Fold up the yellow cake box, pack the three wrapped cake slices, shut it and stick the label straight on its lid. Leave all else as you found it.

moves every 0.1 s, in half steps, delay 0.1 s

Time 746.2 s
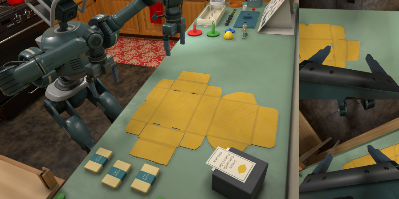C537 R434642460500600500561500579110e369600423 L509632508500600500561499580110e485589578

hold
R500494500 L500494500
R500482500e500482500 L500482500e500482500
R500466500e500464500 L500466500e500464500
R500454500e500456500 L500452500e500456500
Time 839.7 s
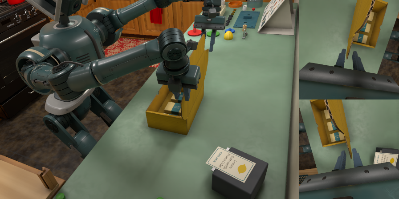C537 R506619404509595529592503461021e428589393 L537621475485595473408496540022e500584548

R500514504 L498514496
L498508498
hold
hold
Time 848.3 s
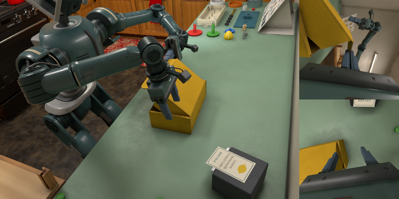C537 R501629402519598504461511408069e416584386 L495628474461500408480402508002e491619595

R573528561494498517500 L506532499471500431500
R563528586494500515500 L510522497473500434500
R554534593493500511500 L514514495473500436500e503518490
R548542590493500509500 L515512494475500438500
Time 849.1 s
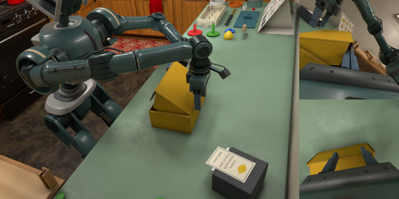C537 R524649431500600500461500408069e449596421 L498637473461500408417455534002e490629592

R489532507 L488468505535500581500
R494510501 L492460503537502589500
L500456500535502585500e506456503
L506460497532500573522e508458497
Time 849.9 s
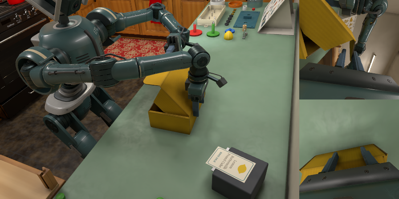C537 R522657433500600500461500408069e448599418 L497625474462501408490401503024e491616594

hold
hold
L508500515
L516500537
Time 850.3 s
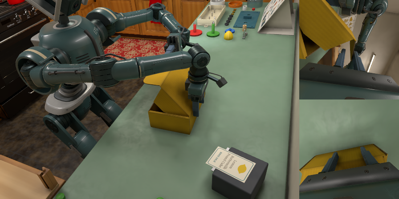C537 R522657433500600500461500408069e448599418 L497624474461500408490401504024e492617594

L521502550
L524500552500500500520
L529480531507504475500
L536452502520510444500
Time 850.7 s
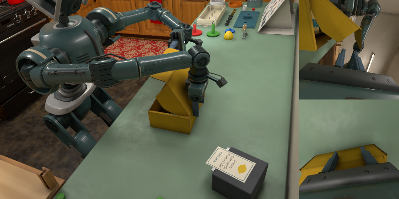C537 R522657433500600500461500408069e448599418 L502624484461502408488401503024e487616599

L538440480526514425500
L535442470528514421500e534424442
L524452463524524423500e533424430
L512462457518536426500e532434418
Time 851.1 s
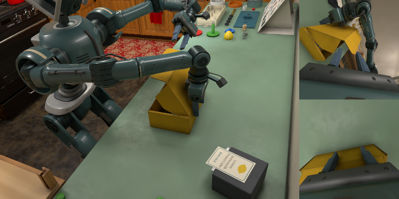C537 R522657433500600500461500408069e448599418 L510612480463541417437423490044e493603592

L501476448517544430500e527440411
L494482442517546432500
L487486437517546432500
L485492435517544436500
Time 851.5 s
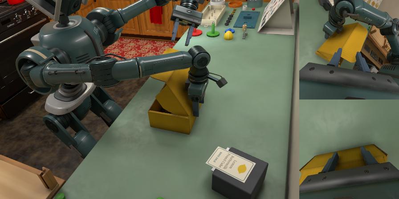C537 R522657433500600500461500408069e449599418 L510607468468570437406467511044e499589572

L480506426518542446500
L473520414520536460500
L477526434514524476500
L491524473
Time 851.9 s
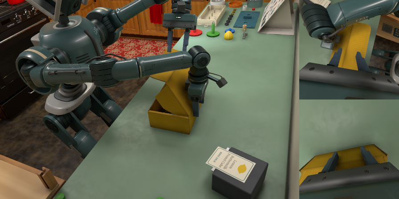C537 R522657433500600500461500408069e449599418 L505609451481588456407499537044e498579549

R500500502 L500518498
L500512502500498500500
hold
hold
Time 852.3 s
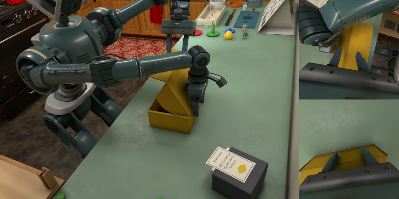C537 R522657433500600500461500408069e448599418 L505612450482589457408500539044e498580545

hold
hold
L487518509
L472538519
L464548522497500494500
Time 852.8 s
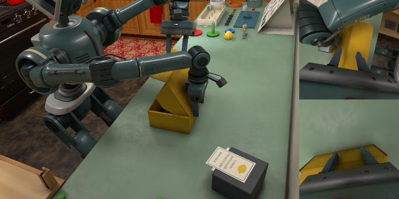C537 R522657433500600500461500408069e448599418 L504614451482589457408500539044e499580546

L464550518495500488500e500502542
L467552515494500485500
L475552513492500483500
L485548508492500479500
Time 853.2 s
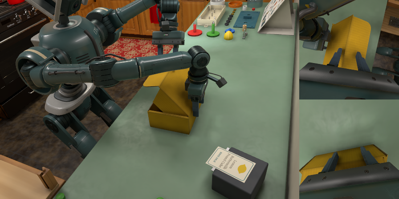C537 R522657433500600500461500408069e448599418 L497623454487588454408507538044e499582555

L494542505494500479500
L502532500494500481500
L510526497495500486500
L514520495
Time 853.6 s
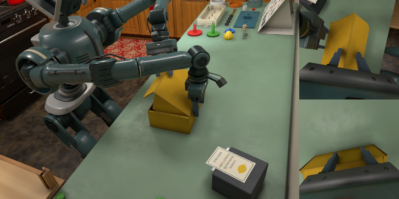C537 R522657433500600500461500408069e448599418 L493633456502586449411525538045e499582559

L517518494502498502500
L521514492505498510500
L521510492505500514500
L517512494505500512500
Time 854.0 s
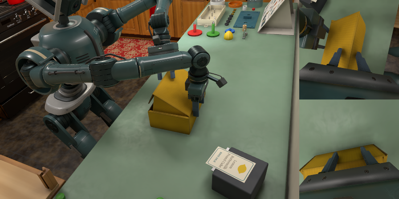C537 R523657433500600500461500408069e448599418 L495636455501586449410523537045e500584558

L514516497502498504500
L504524500497498486500
L494528505489498469500
L489530507486498461500
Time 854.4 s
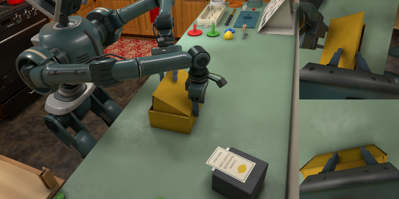C537 R523657433500600500461500408069e448599418 L497639454500586449410522538045e500585557

R498496502500498500500 L487528507486500465522e493480507
R504470504497498494500 L486522505497500494500e496490498
R510442503495498488500e492458499 L488518505511500525500
R508428499492498485500 L486520505516500535500
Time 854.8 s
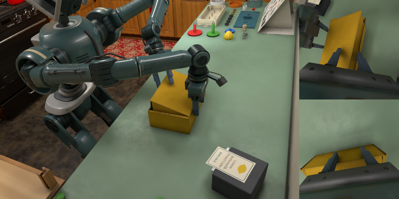C537 R523654433502600499461500408069e448597418 L493644456516580442416542535054e499582559

R504432496492498483500 L485522506513500531500
R502458496497500488500 L488522503511500525500
L494522503510500521500
L498522500508500517500
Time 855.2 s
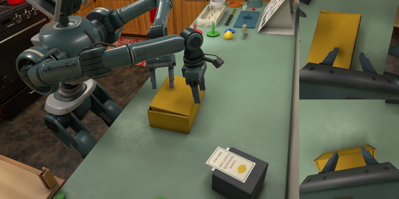C537 R524641433513599495462500408069e444588415 L490648457498587450409519537067e501586558

R500502500500500500500 L500520500505500512500
L500514500
hold
hold
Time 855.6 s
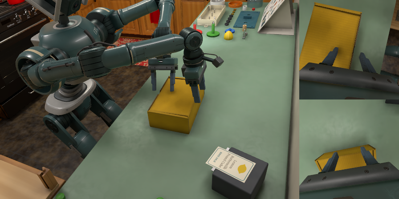C537 R524641433513599495462500408069e444588415 L490651457491588453408510538067e502589557

hold
hold
R502502498
hold
hold
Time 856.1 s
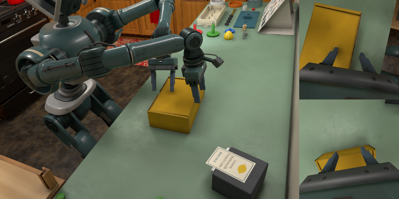C537 R524641433513599495462500408069e444588415 L490651457491588453408511538067e502589557

R502500500
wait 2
R486500459482478502500 L500498500
R474498420464454502474 L500484500
R474498404454444505500 L500460498
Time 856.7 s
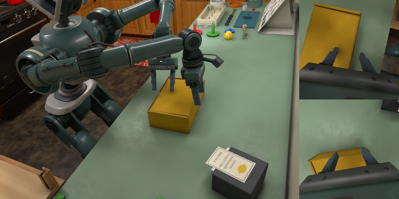C537 R522641427513598487473491404069e443587413 L490650458490588453408510538067e502589557

R478498408450444505500 L502440500502496504500
R487496411444444506500 L521436504514470515500
R495492412440446506500 L539436506527442523470e481446474
R499488414438448506500 L549440507533426525500e478442462
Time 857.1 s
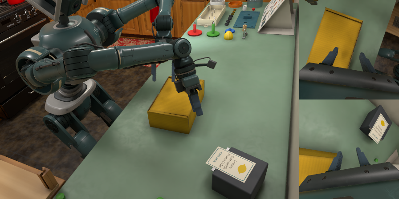C537 R519640406523587456515453413043e436582405 L493638458490590458403500523065e500585556

R497488416438450506500 L553448509533422523500e478450460
R499500414440454506500e472504467 L559456510530418519500e479458456
R503512415450464505500e477532454 L562464512530416515500e477464452
R508518439470480501500e488536467 L561472510529416511500
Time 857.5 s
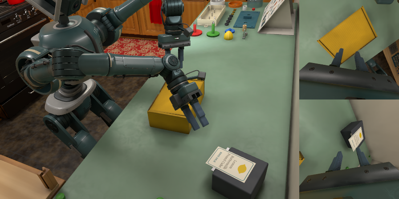C537 R519638390538565434540425448043e430579400 L504628460494597475406487469037e495573548

R512516465 L561482510529414507500
R512514483 L558504512526418503500
R509512487 L547526509522428500500
R505508491 L529534505514456499500
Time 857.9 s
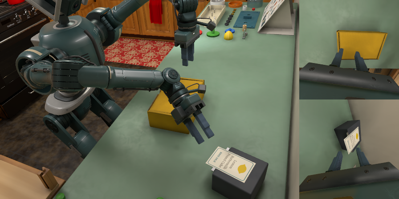C537 R521642380543557430545419462043e429585396 L518625463499600496450496413037e491569536

R504504496 L510532501
L500526502
L500520500
L500512500
